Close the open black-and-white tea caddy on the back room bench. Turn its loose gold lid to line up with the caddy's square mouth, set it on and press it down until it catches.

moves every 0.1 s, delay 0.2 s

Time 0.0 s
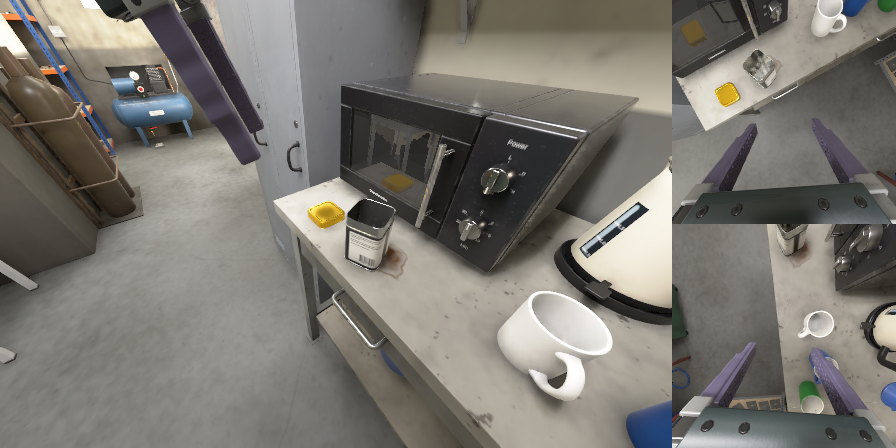C540 R553521265489599511590505543080e568475205 L480520307531595504522497403080e414491295

hold
L500505506500499499500
L499514515501497498500
L499525526502494497500
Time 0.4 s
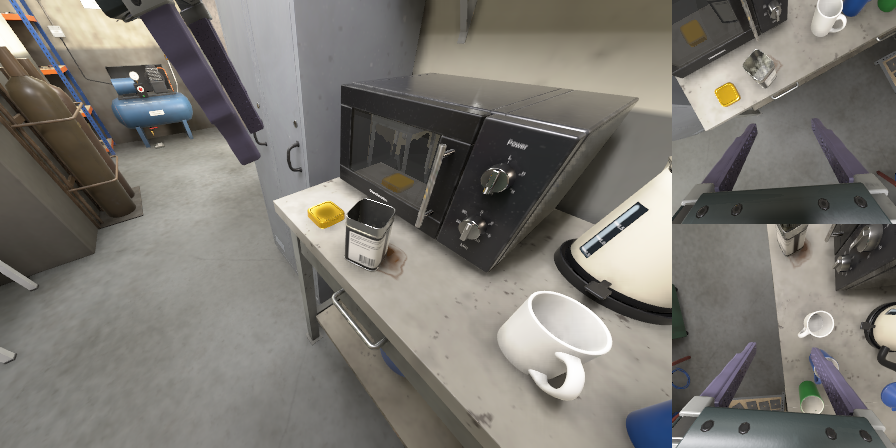C540 R553521265489599511590505543080e568475205 L480521308531595505523497403080e414491294

L499534535503492497500
L500539540503490496500
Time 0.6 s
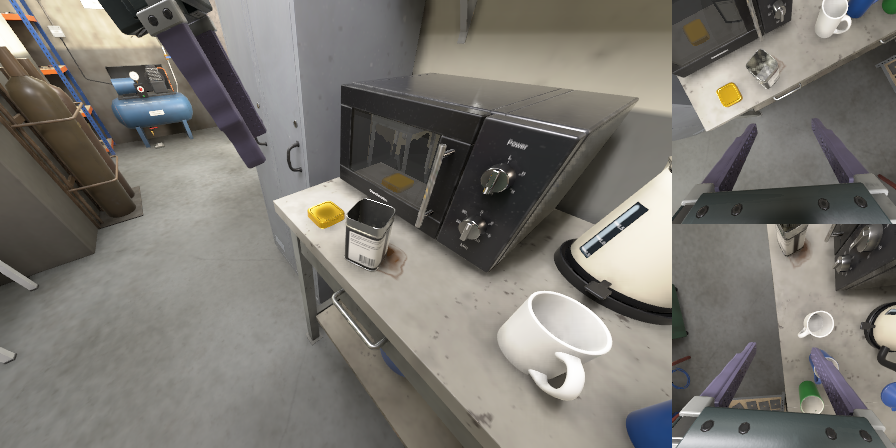C540 R553521265489599511590505543080e568475205 L480525312532594506526498403080e414493292

L500542542503490496500
L501543542504490495500
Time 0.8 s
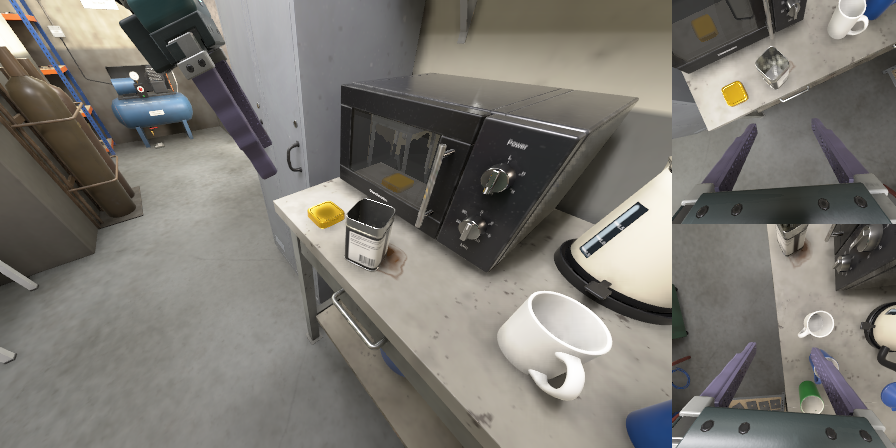C540 R553521265489599511590505543080e568475205 L480532319534594509531498405080e413496290

L502543541504490495500
L503543539504490495500
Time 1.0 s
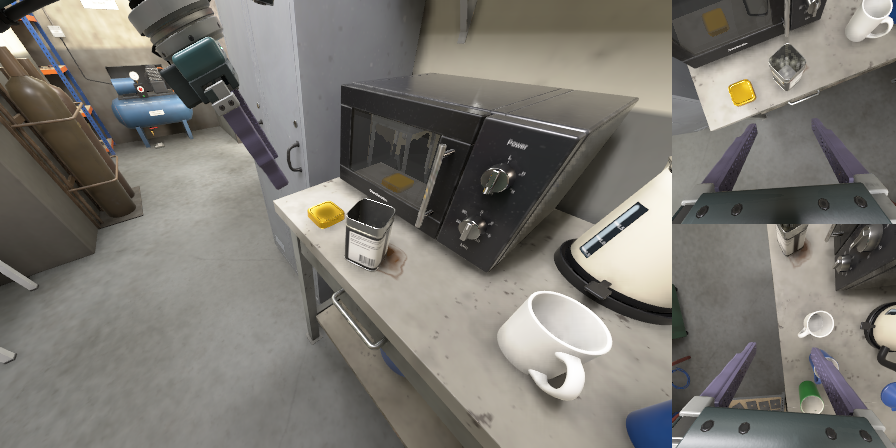C540 R553521265489599511590505543080e568475205 L480540327536592513537499407080e414498289

L505544538504490495500
L507545538504490495500
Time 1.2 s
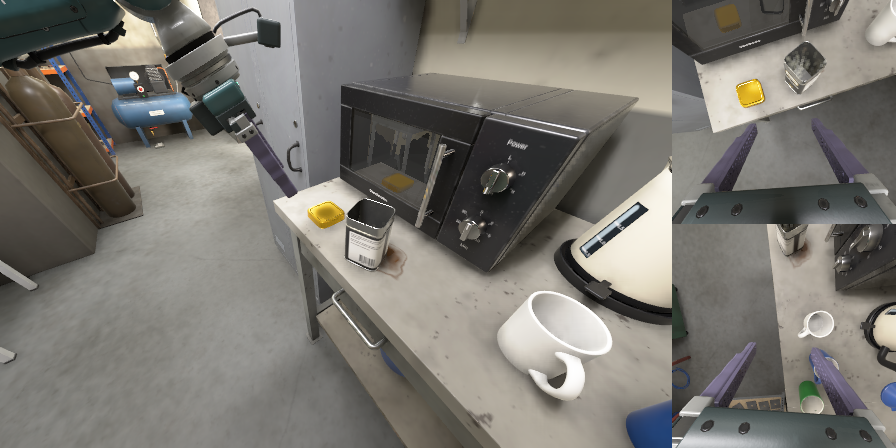C540 R553521265489599511590505543080e568475205 L480548334538591517543499410080e415500289

L510546536504490495500
L511543531503491496500
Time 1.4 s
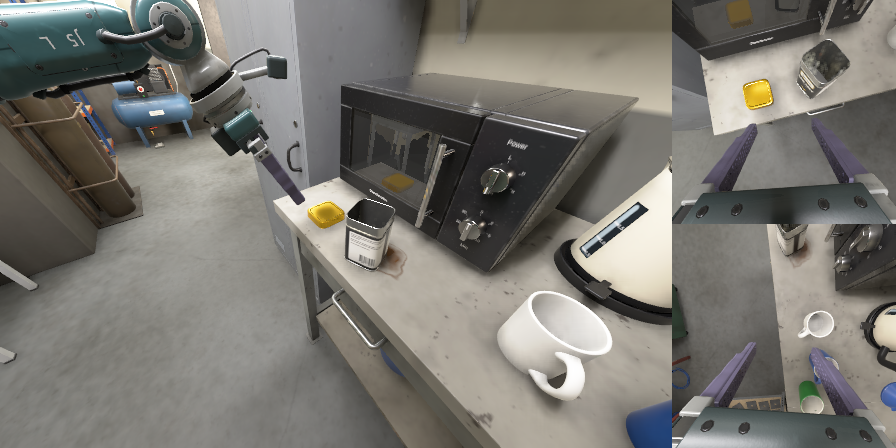C540 R553521265489599511590505543080e568475205 L482557341540589521548500412080e419503289

L512538525503492496500
L511529518503493497500
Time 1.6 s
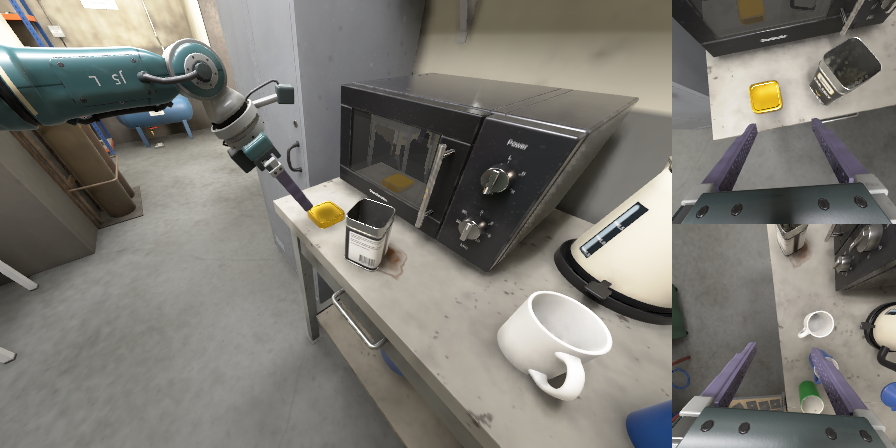C540 R553521265489599511590505543080e568475205 L483565347541588525553500415080e423506290

L509521512502495498500
L506513507501497499500
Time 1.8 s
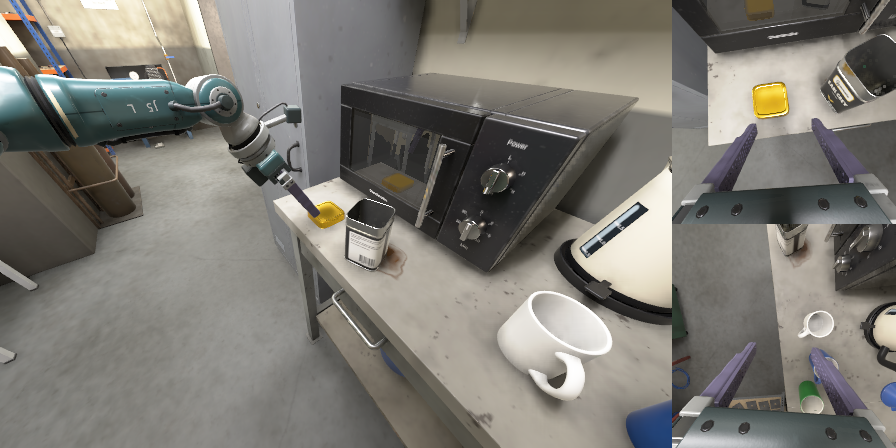C540 R553521265489599511590505543080e568475205 L485571351541587528557500418080e428509291

L503507504
L502503502501499499500
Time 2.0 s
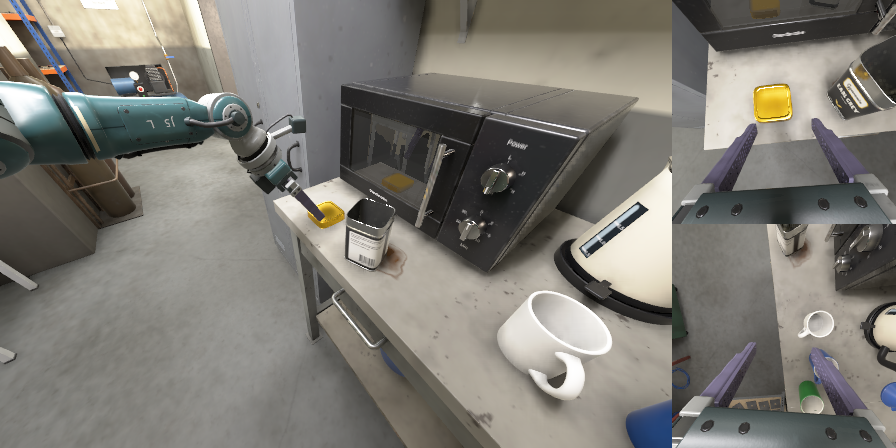C540 R553521265489599511590505543080e568475205 L487574353541586529559500419080e430511291

hold
hold
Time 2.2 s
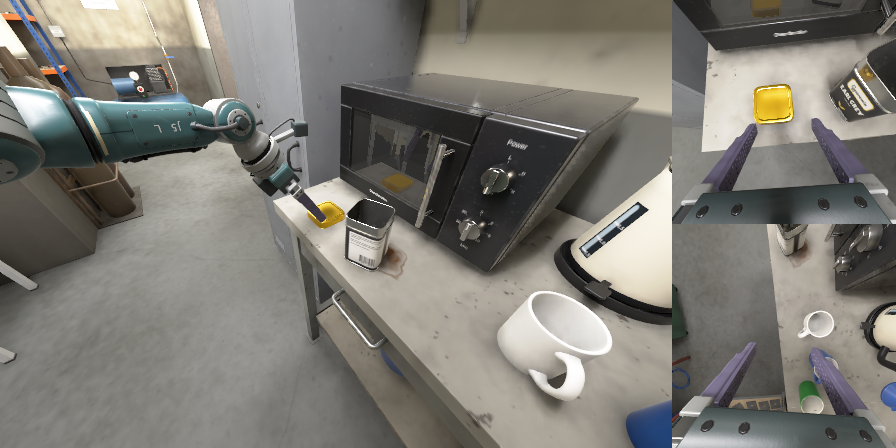C540 R553521265489599511590505543080e568475205 L487575353541586530559500419080e431511291

hold
hold
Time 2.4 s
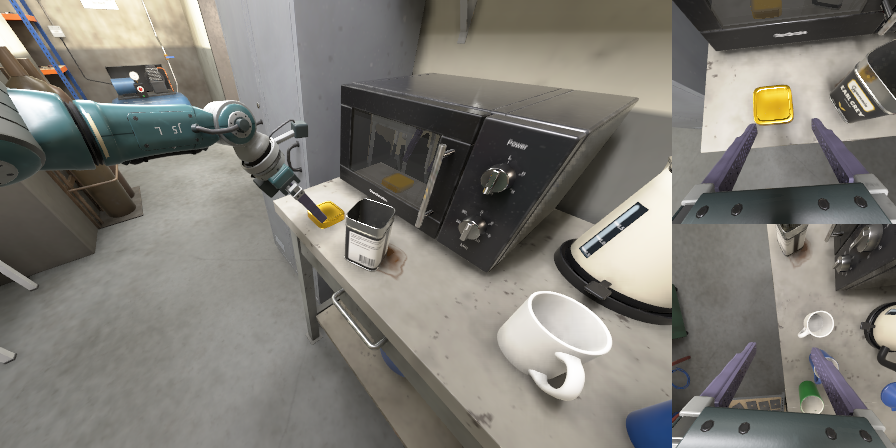C540 R553521265489599511590505543080e568475205 L487575353542586531559500420080e431511291

L496507504
L494514508
L495521511
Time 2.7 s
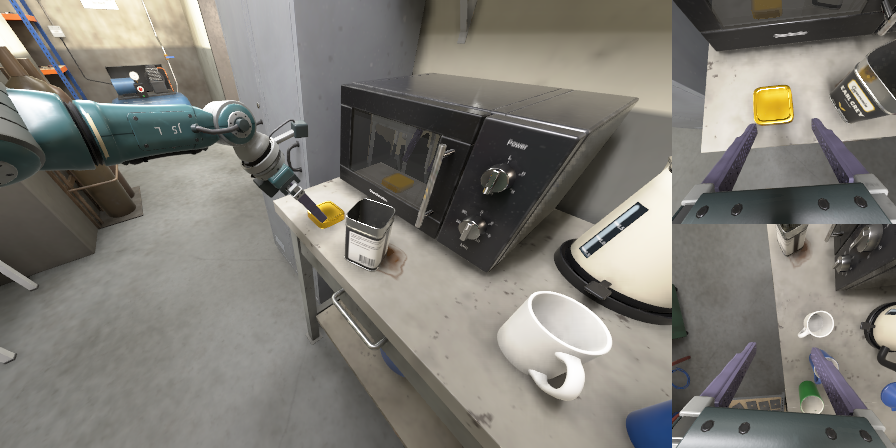C540 R553521265489599511590505543080e568475205 L487576354542586531559500420080e431511291

L498523511
L502521510
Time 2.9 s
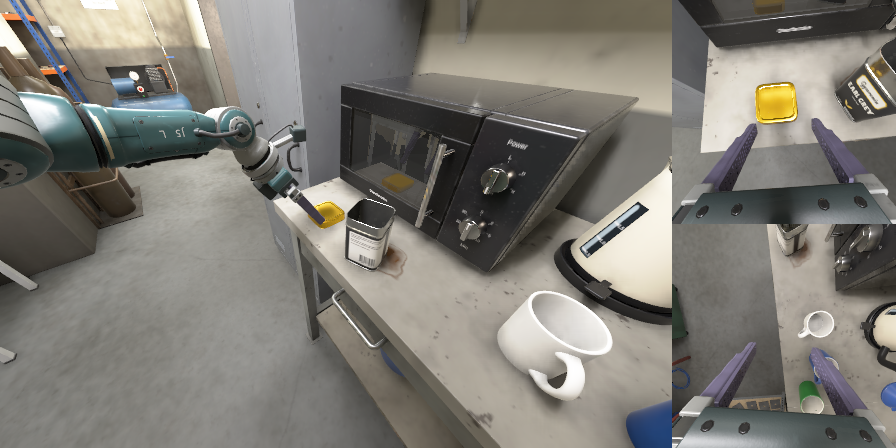C540 R553521265489599511590505543080e568475205 L486579356542586530559500419080e433512292

L505516509
L508510507
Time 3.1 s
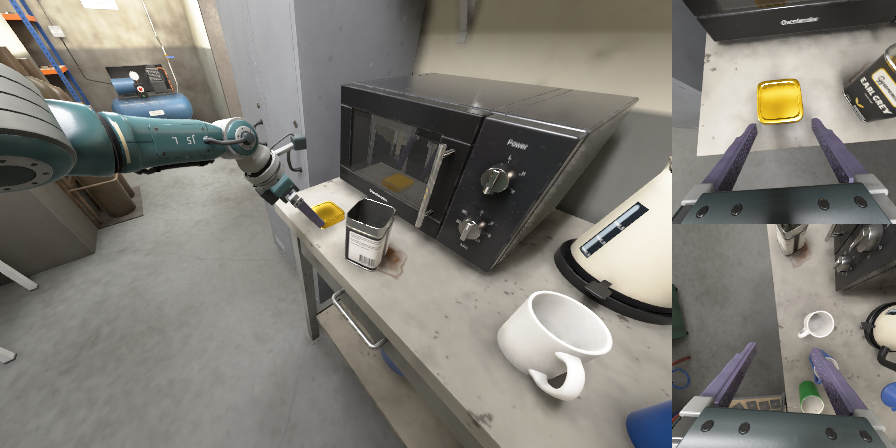C540 R553521265489599511590505543080e568475205 L486584358542586530559500419080e437513293

L507506506
L505503504
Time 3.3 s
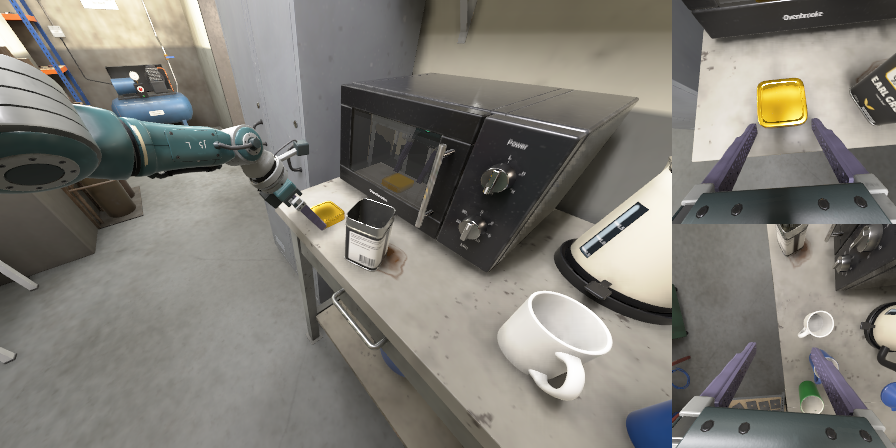C540 R553521265489599511590505543080e568475205 L487586359542586530559500419080e441513294

hold
L501501501
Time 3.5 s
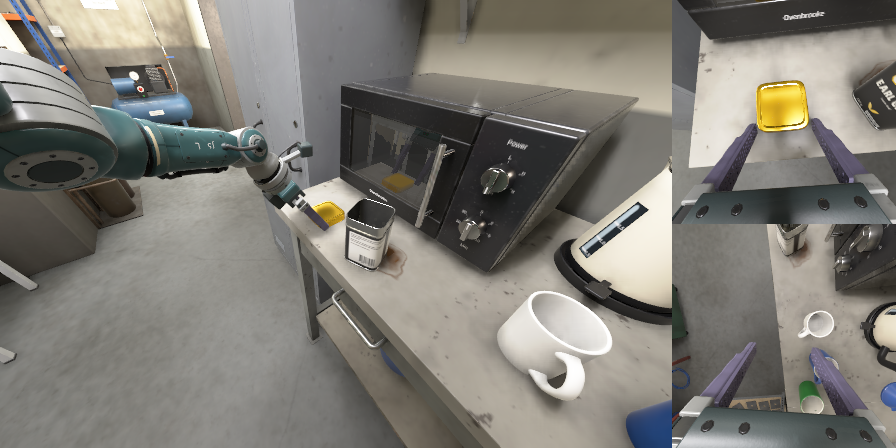C540 R553521265489599511590505543080e568475205 L488587360542586530559500419080e443513295

hold
hold
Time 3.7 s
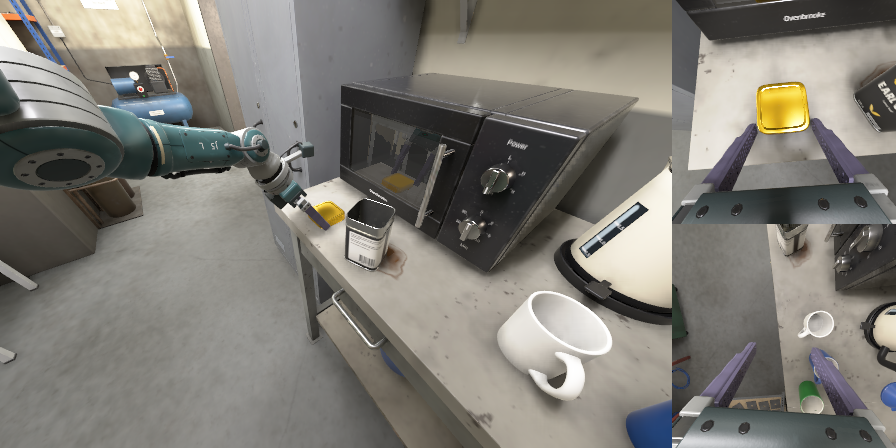C540 R553521265489599511590505543080e568475205 L488587360542586531559500419080e443513295

hold
hold
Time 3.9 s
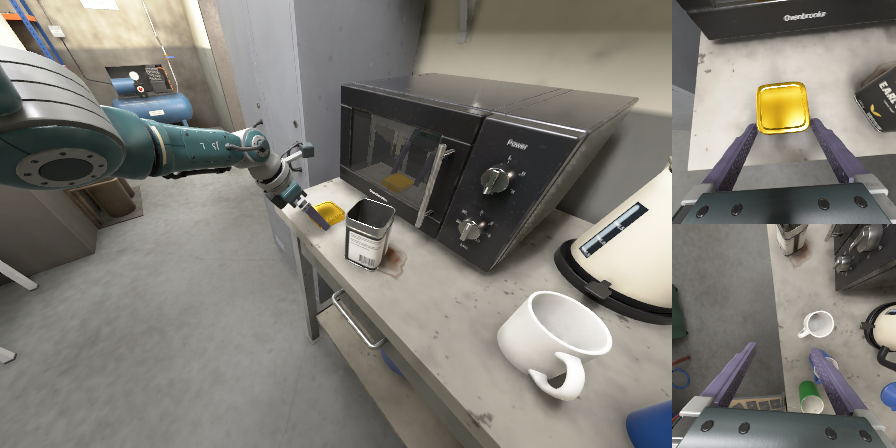C540 R553521265489599511590505543080e568475205 L489587360542586531559500420080e443513295

L500500501500500500490
hold
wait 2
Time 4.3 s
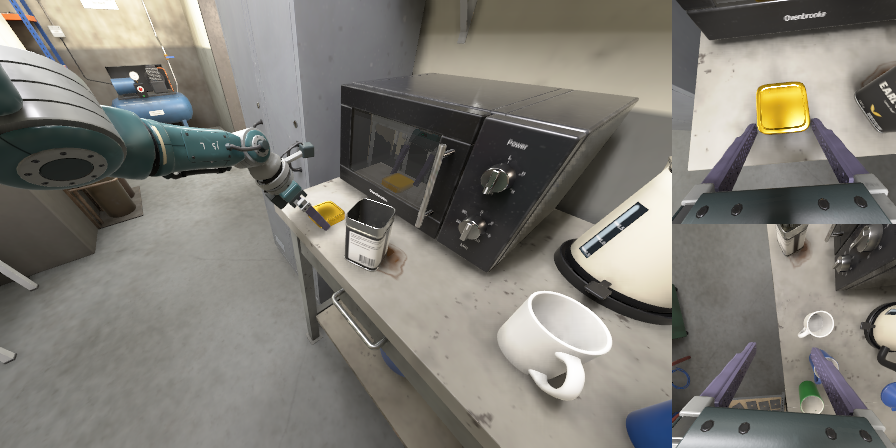C540 R553521265489599511590505543080e568475205 L489587360542586531559500419080e444513295

hold
hold
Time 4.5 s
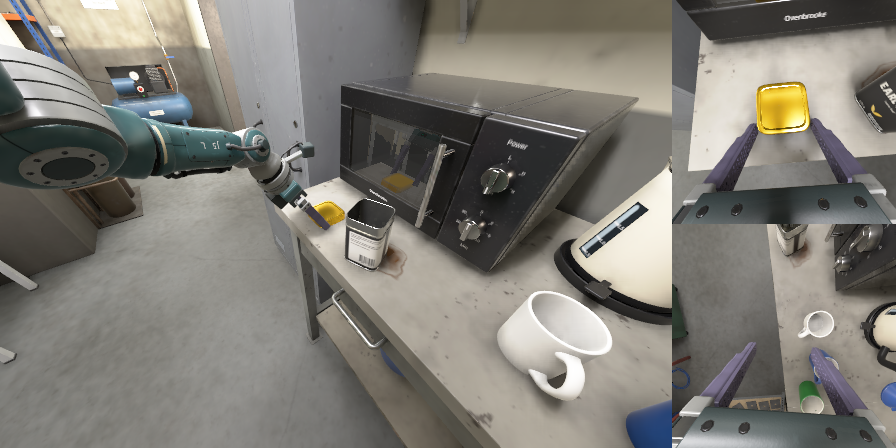C540 R553521265489599511590505543080e568475205 L489587360542586531559500420078e444513295

L500489499500499500500
L501476498500498500500
L501458496500496500500
L502447493500494500500e470491496
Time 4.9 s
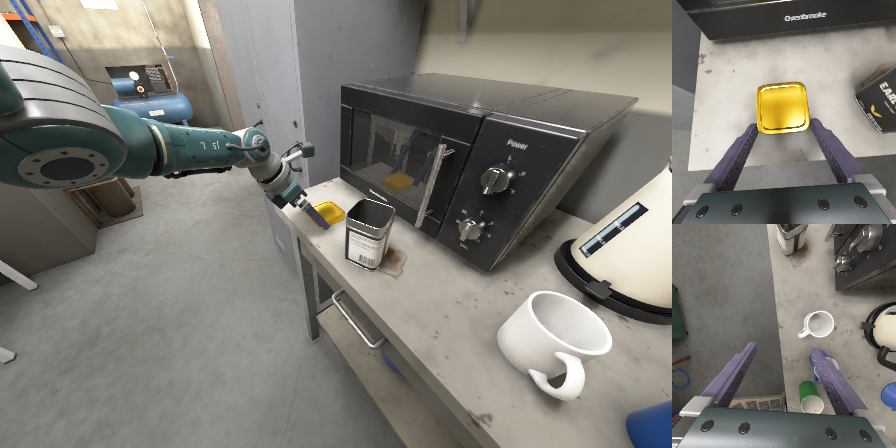C540 R553521265489599511590505543080e568475205 L489585360541586531560500420078e441512295

L502440488500492500500e472490496
L503441484500492500500e478491496
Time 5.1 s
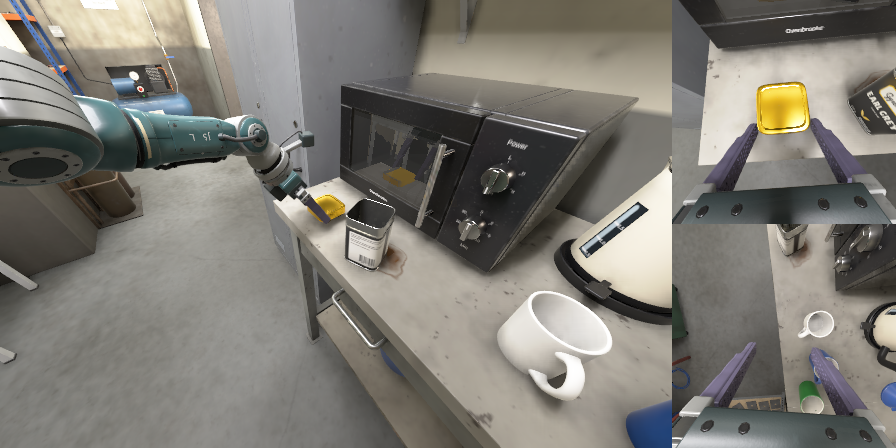C540 R553521265489599511590505543080e568475205 L489577359540586532562500422078e435510294

L505451479499493500500e483493496
L506464476499494500500e489496496
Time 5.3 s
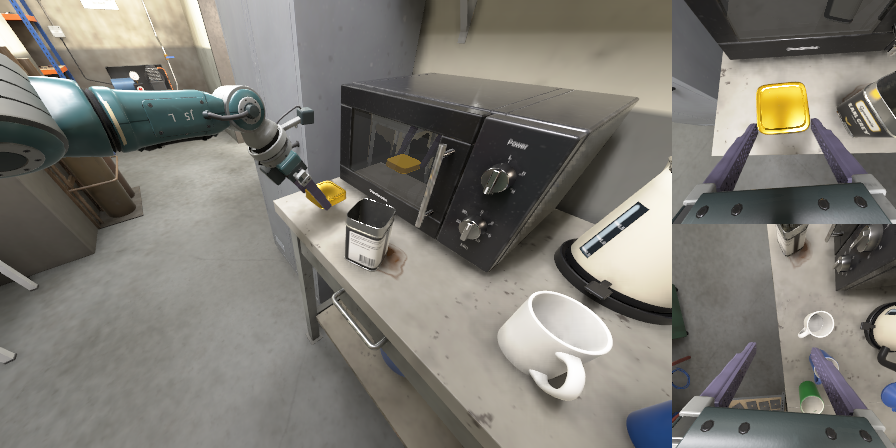C540 R553521265489599511590505543080e568474205 L489565357538586535566501425078e430509293

L506480477499495500500
L505491481
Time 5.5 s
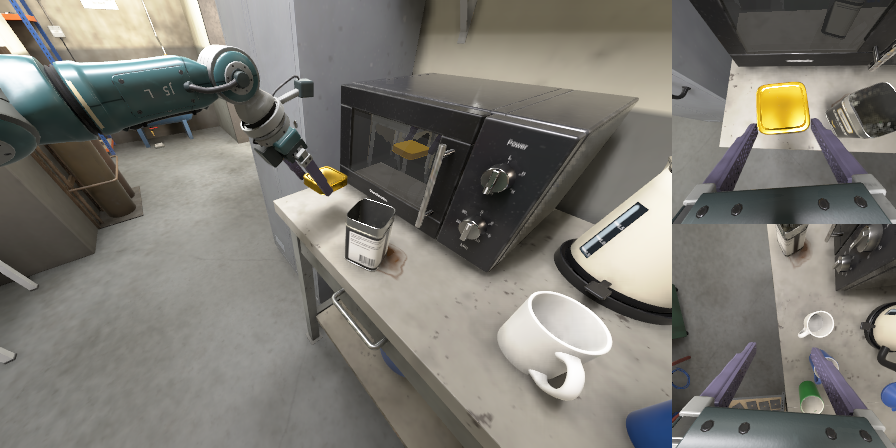C540 R553521265489599511590505543080e568475205 L490557353537586536570501428078e428508293

L503498488499498500500
L502500493
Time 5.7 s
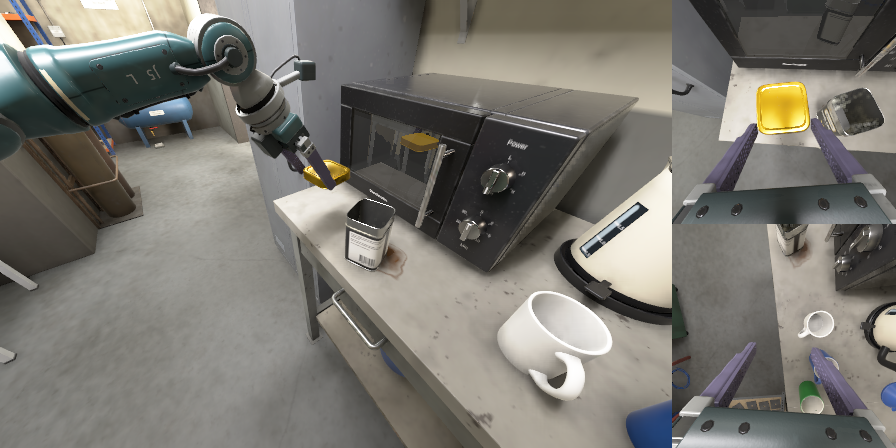C540 R553521265489599511590505543080e568474205 L491553349536586537572500430078e427508291

L501500497
hold
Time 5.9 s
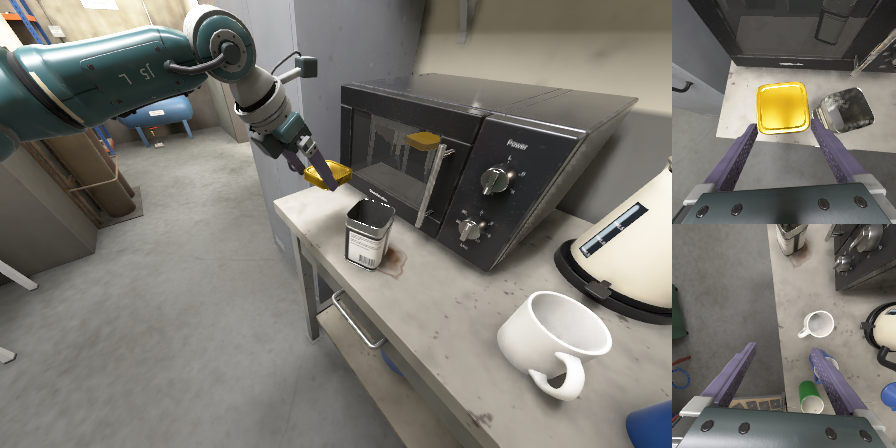C540 R553521265489599511590505543080e568475205 L492553347535586537573500431078e427509291

hold
L500500500
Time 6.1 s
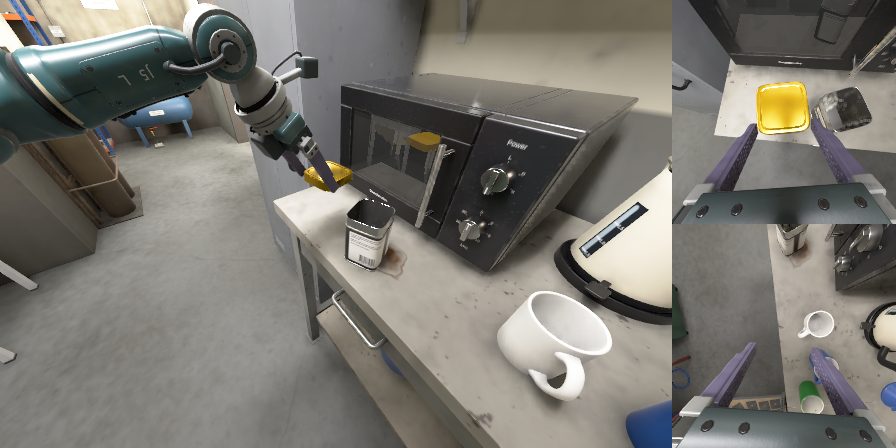C540 R553521265489599511590505543080e568475205 L492553346535586537573500431078e427509291

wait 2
L511501488501497498500
L523501476501493497500
L535503462501490495500
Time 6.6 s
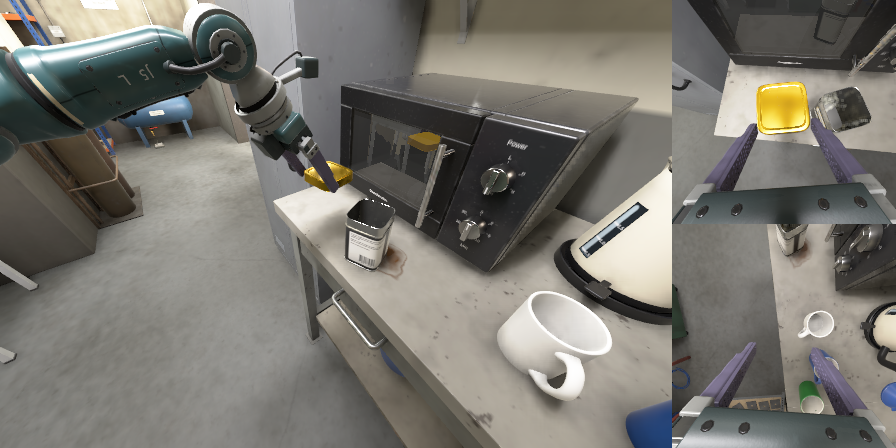C540 R553521265489599511590505543080e568475205 L492553346535586537573500431078e427509290

L538504460500489494490
L533506465500491493500
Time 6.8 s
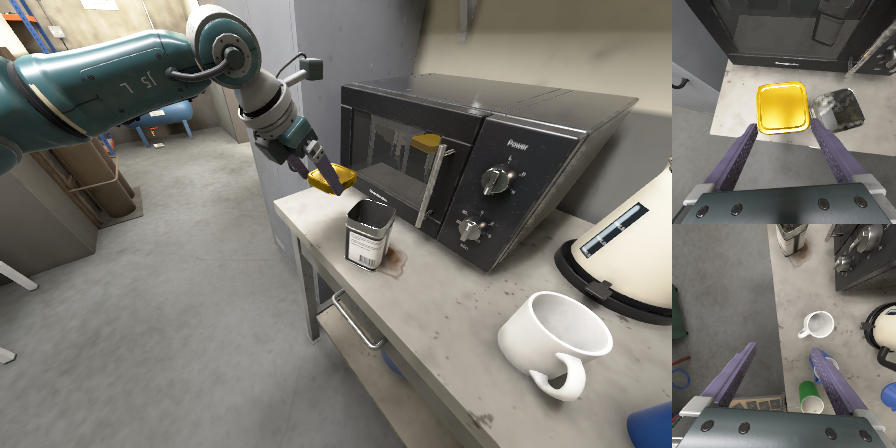C540 R553521265489599511590505543080e568475205 L497553341535585540576499435078e431513288

L528505473501493494500e508501505
L520506481501496496500e496475534
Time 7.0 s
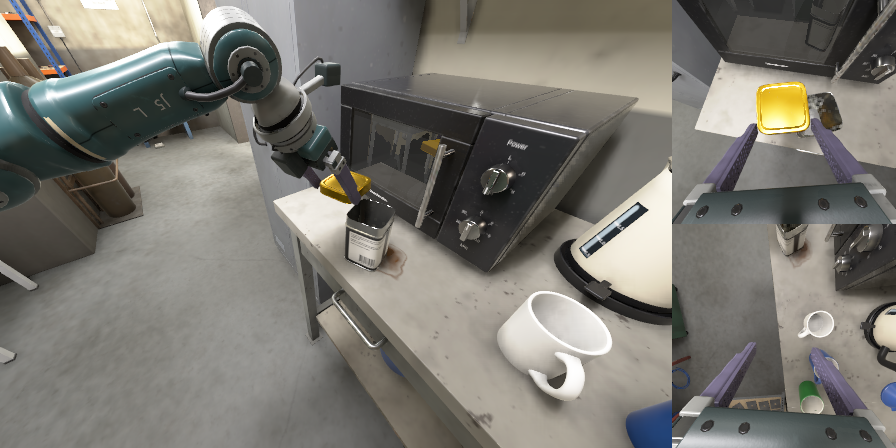C540 R553521265489599511590505543080e568475205 L504554333535583543581496441078e435518284

L513506487500497498500e494462548
L504507493499498499500e497466538
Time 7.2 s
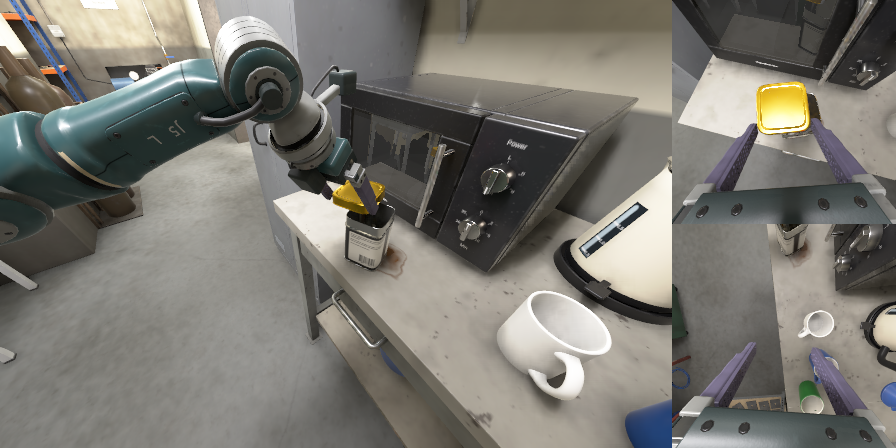C540 R553521265489599511590505543080e568475205 L509555328537581545583494444078e435515288

Le499479521
hold
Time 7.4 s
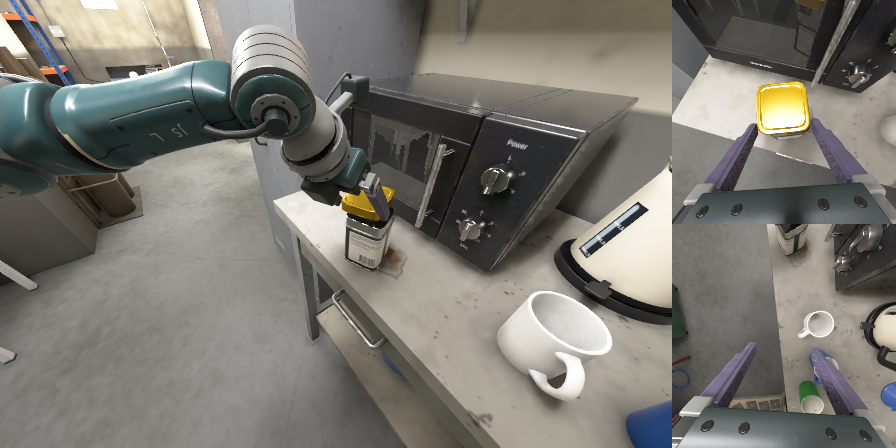C540 R553521265489599511590505543080e568475205 L512556326537581546584493446078e434508296

hold
L500500500
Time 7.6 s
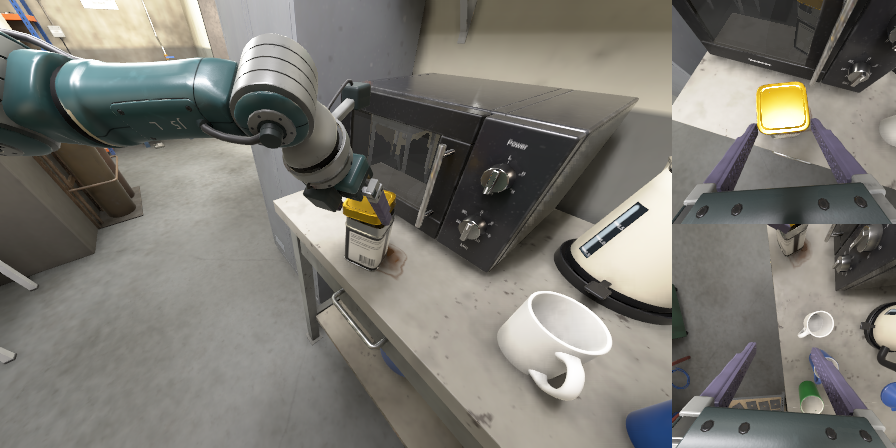C540 R553521265489599511590505543080e568474205 L511557326537581546584492446078e434506298

L500500500
L501501500e501496504
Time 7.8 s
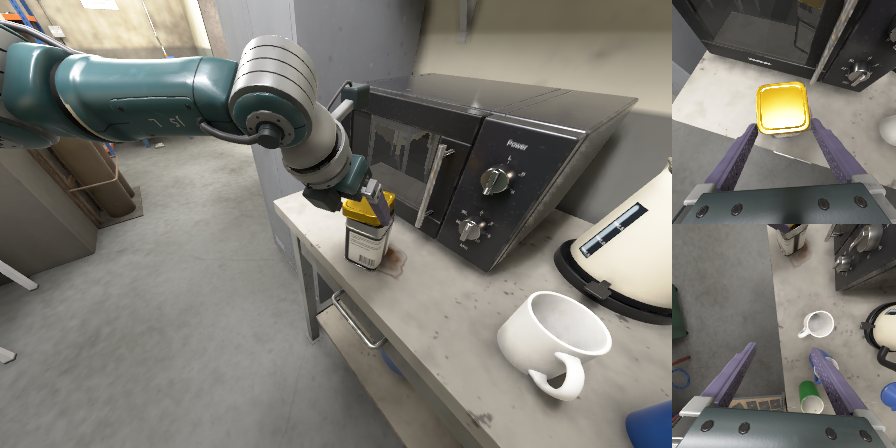C540 R553521265489599511590505543080e568475205 L511557326537581546584492446078e434506298

L501503500e501490510
L501504501500500499500e502488512
L501505500e503490510
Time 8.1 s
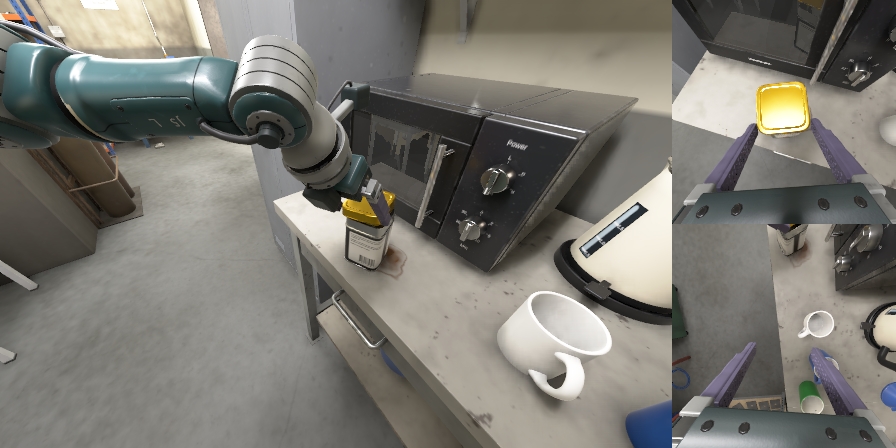C540 R553521265489599511590505543080e568475205 L512557326537581546584492446078e434505300

L503504500e504495506
L504502501500500501500e506499503
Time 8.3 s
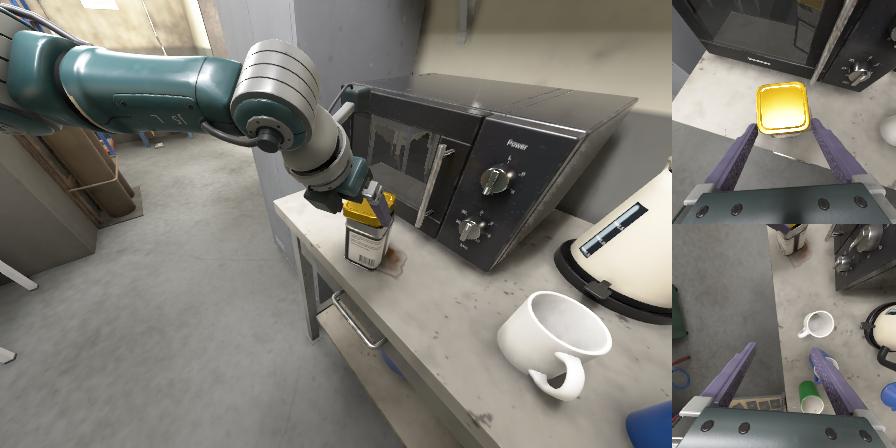C540 R553521265489599511590505543080e568475205 L512558326537581546584492446078e435503302

L504501501499500503500
L503501501499500506500
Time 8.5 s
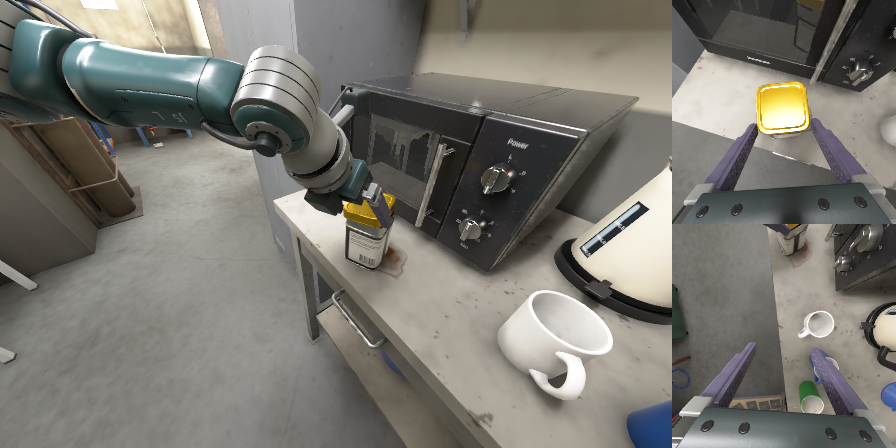C540 R553521265489599511590505543080e568474205 L512559326537581546584492446078e436502302

L502502501499500507500
L501503500499500507500
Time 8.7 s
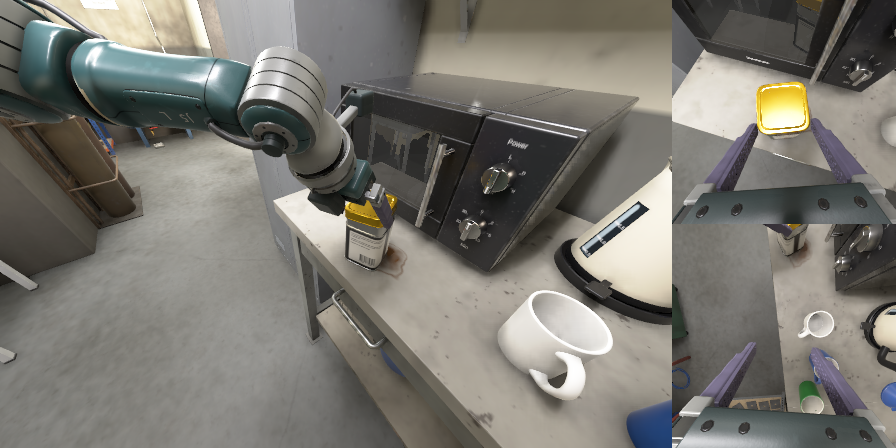C540 R553521265489599511590505543080e568474205 L513559326535582545584493447078e438503303

L500504500499500505500
L499505500
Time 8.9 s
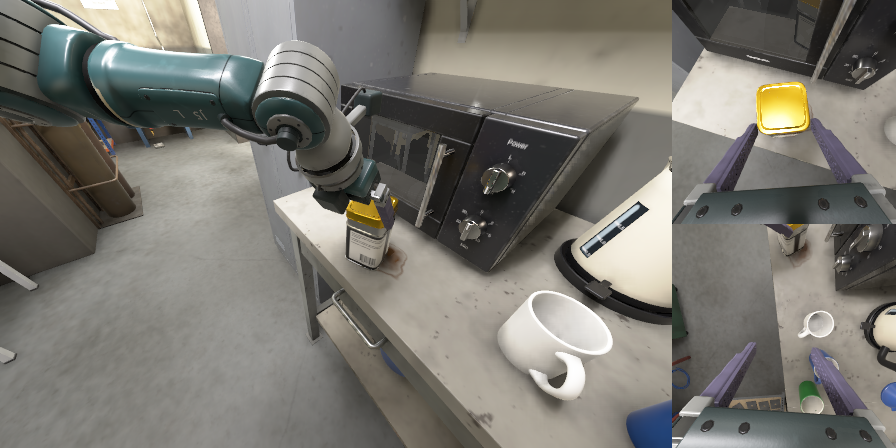C540 R553521265489599511590505543080e568474205 L513559326531584545584497447078e440504303

L499505500
L499505500
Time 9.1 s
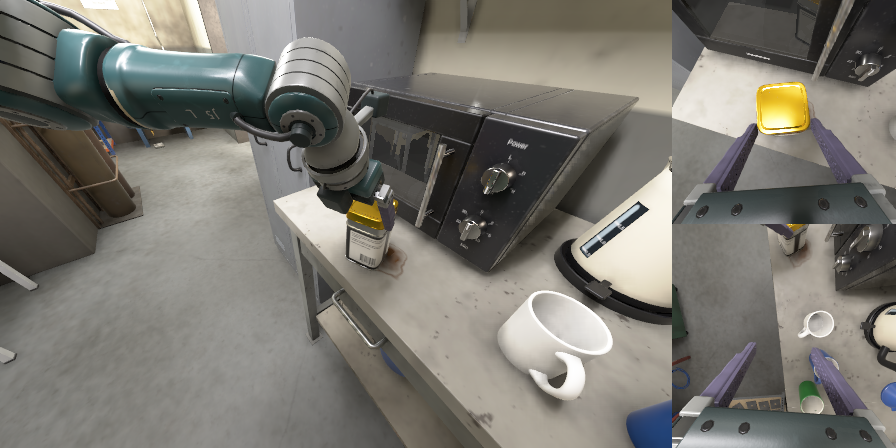C540 R553521265489599511590505543080e568474205 L513560326529585544584499447078e441504303

L500504499
hold
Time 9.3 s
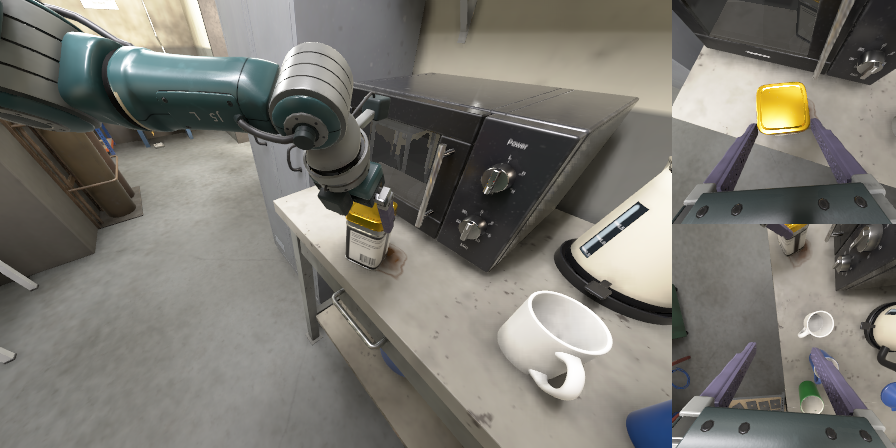C540 R553521265489599511590505543080e568474205 L513561326528585544585499447078e441504303

hold
hold
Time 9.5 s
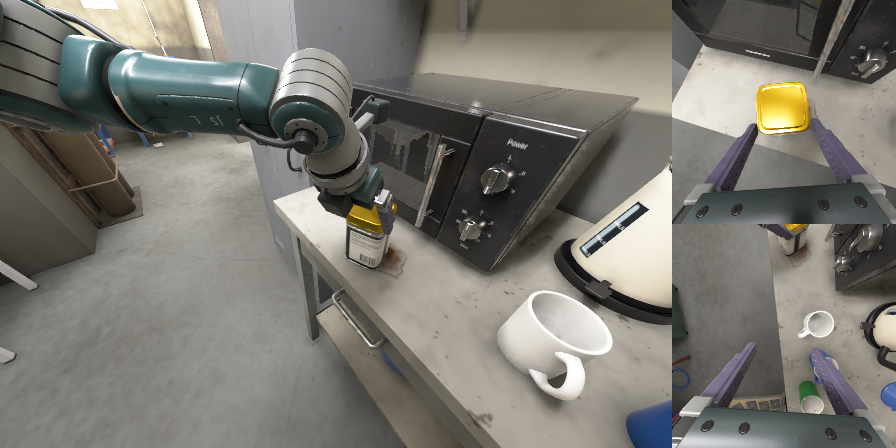C540 R553521265489599511590505543080e568474205 L513562326528585544584499446078e441505302

L500500500500500501510
hold
L499498500
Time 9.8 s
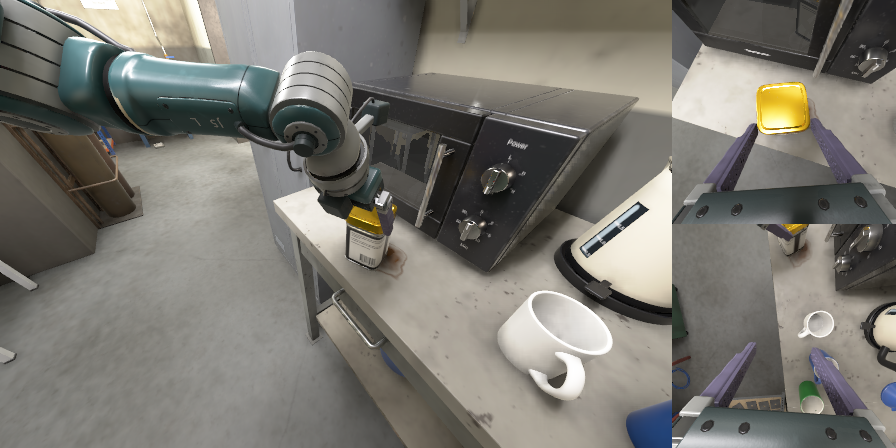C540 R553521265489599511590505543080e568474205 L513562326528585544585499447078e441505302

L498492497
L497486496
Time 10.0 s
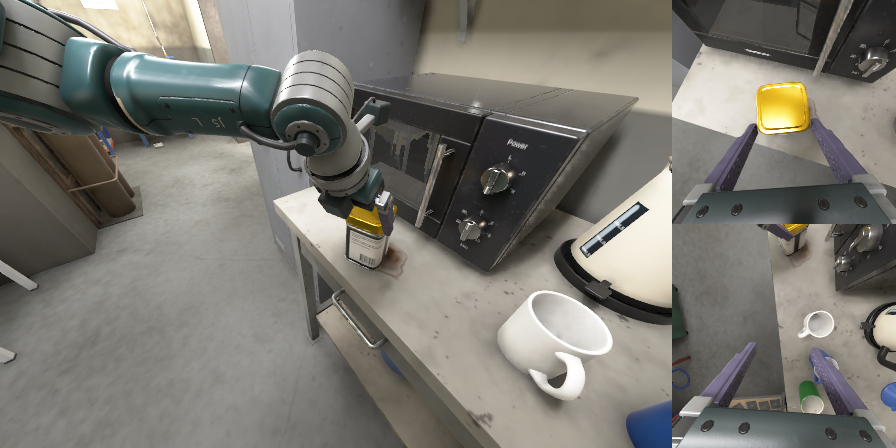C540 R553521265489599511590505543080e568474205 L513562326528586544585500447080e441505302

L499482498
L501483503499499501460
